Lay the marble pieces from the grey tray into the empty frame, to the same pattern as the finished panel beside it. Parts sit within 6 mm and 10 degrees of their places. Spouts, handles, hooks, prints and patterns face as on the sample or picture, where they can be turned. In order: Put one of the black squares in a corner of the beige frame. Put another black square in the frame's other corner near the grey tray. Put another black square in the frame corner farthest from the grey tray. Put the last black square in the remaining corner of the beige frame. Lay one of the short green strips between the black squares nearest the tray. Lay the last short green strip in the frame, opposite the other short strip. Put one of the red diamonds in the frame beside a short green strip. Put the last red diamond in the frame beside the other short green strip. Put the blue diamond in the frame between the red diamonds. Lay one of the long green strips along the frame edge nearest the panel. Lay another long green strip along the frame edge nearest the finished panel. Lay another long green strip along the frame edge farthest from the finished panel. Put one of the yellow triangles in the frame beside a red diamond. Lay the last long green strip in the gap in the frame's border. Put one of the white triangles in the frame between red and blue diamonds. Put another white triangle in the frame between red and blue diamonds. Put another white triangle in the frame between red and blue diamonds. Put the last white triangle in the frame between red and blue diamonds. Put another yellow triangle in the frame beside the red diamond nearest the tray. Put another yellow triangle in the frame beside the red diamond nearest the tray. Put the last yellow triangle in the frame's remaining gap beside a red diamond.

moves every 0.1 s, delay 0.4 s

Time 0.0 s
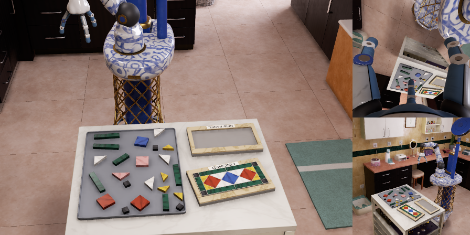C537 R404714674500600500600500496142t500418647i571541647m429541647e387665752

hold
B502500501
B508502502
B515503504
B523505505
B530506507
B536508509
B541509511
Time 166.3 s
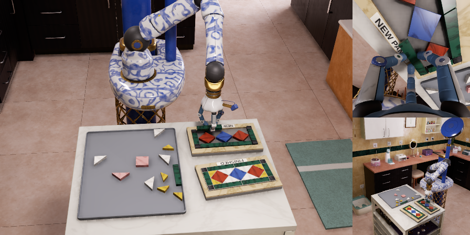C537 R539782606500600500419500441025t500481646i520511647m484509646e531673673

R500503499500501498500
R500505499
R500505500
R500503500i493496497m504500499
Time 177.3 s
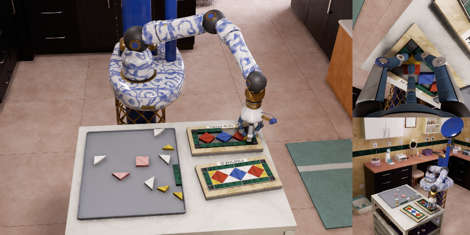C537 R576782590501600498407500463018t500484647i515509646m484509647e540695660

hold
Ri501501500
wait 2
R500496500t500494500i505503500m495503500
R498491499t500490500i508505500m492505500
R492486494500495500500e497493500
R483484488499490500500m495503500e495489497
R471484478498482500500e491484491
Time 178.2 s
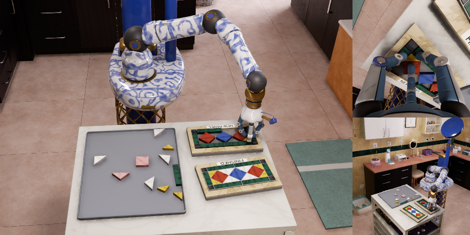C537 R576782590501600498407500463023t500481647i517510646m483510646e540695660

R461486470498476500500e488481484
R453489463497471500500e485481477
R448492460497468501500e483482473
R445495459496466501500e481485470
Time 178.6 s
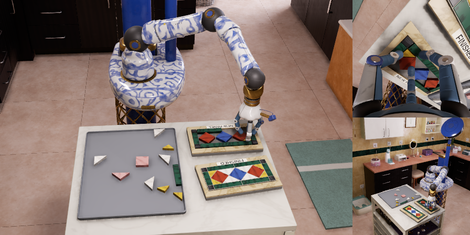C537 R572777588501600498410500457040t500471647i524514646m476514646e539691660

R446497458496466501500e479487468
R446500458496466502500e478491466
R446503459496466503500e476494464
R446506459496466503500e474497463
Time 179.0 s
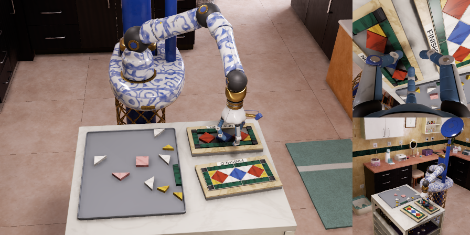C537 R553773573502600495434497425042t500471647i525515646m475515646e533683651

R447509459495467503500e473501463
R453512464496471503500e475504467
R461513471496476502500e478506472
R473513480497483502500
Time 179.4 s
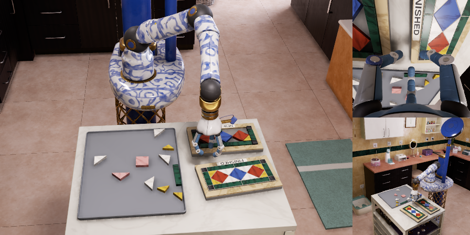C537 R533772557503600491472492404042t500471647i525515646m475515646e524679636

R483513488498490501500
R493509495499495501500
R497504499
R500501501
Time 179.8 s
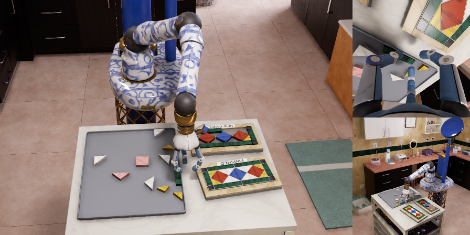C537 R510778540504599487521486403042t500471647i525515646m475515646e513681622

hold
hold
hold
hold
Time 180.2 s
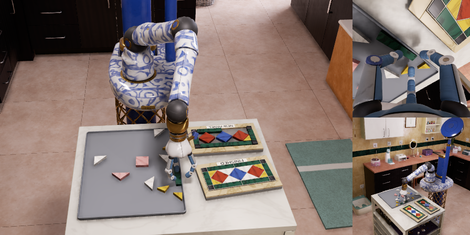C537 R506781537504599485530485406042t500471647i525515646m475515646e510683618

R500505500
R500509500
R501508500
R499505500
R492502499
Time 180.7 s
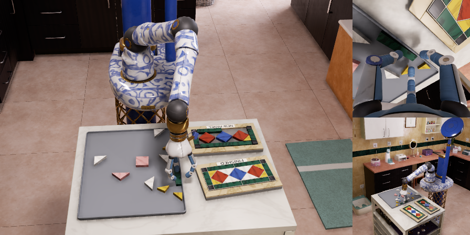C537 R506782537504599485530485406042t500471647i525515646m475515646e510683618

R485502498
R482501497
R483501497
R489501498t500497501
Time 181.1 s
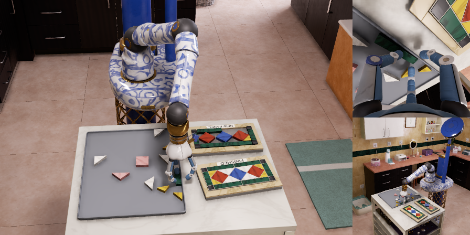C537 R506784537504599485530485406041t500472646i525515646m475515646e511684617

R495501499
hold
Rt500497501
R499500500t500496501
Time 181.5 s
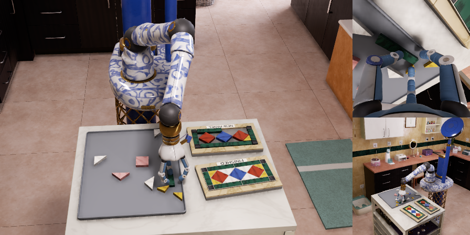C537 R499785536504599485530485406041t500473646i525515646m475515646e508683615

R499497500
R499493500500499500500
R498493503502495501500t500499500
R496495505504489503500t500502500
R494499508507483504500
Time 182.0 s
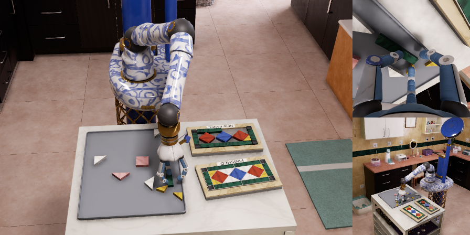C537 R498785536504599485530485406041t500472646i525515646m475515646e507683615

R493501510509479504500e497506494
R493503508507483503500
R496503505505489502500
R498503503
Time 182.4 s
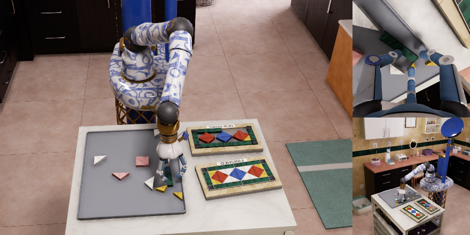C537 R497782537503599488538488408043t500469647i525515646m475515646e506682615

R499502501501498500500
hold
hold
hold
